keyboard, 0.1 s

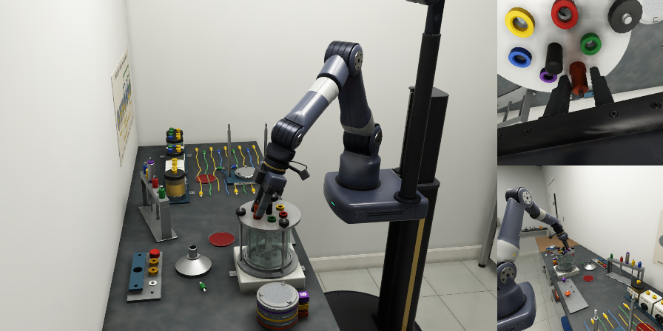R 29 636 1176, -33 94 -9, 27 0 -96, 30. Base. Camera 1713, 0 39 92, 100 0 0

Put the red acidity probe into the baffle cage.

> r4
